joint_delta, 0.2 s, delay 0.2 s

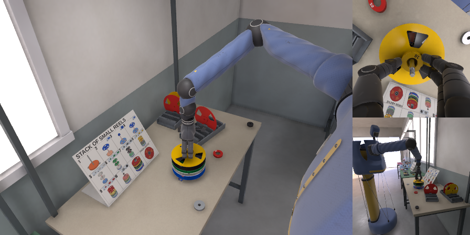R joints 97 41 -116 110 -67 -2 42, 697 -227 136, 0 1 -100, -42 91 1, 45, tips 0 -34 176, 15 33 177, -15 34 178. Torso joints 838. Base. Camera 208 611 1040, 45 -68 -58, -85 -52 -4

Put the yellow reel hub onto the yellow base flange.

R501504502504500501499506t500496500i500504500m500504501 B500500500
